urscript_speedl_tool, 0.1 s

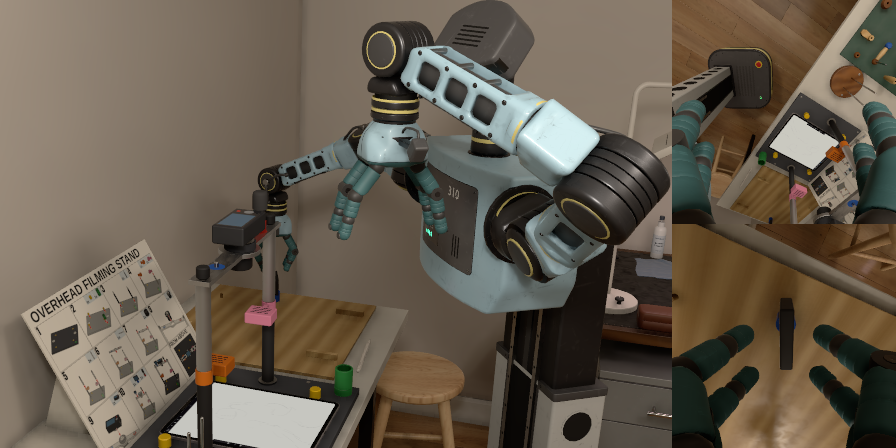R -130 713 1956, 1 100 -1, 99 0 14, 43, tips 19 -30 131, 19 29 131, -19 29 131, -19 -29 131. L 79 308 1015, 0 100 0, -96 0 -29, 112, tips 19 66 131, 19 -66 131, -19 -66 131, -19 66 131. Base. Camera 820, 1 29 96, 100 -4 0

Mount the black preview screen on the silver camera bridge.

speedl(in_tool([0.000, 0.000, 0.000, 0.00, 0.00, 0.00]), a=5) # right
rq_move(157) # right
set_thumb([0.000, 0.000, 0.000]) # right
set_index([0.000, 0.000, 0.000]) # right
set_middle([0.000, 0.000, 0.000]) # right
set_ring([0.000, 0.000, 0.000]) # right
speedl(in_tool([0.002, -0.003, 0.000, 0.00, 0.00, 0.00]), a=5) # left
rq_move(0) # left
set_thumb([0.000, 0.000, 0.000]) # left
set_index([0.000, 0.000, 0.000]) # left
set_middle([0.000, 0.000, 0.000]) # left
set_ring([0.000, 0.000, 0.000]) # left
set_base([0.000, 0.000, 0.00])
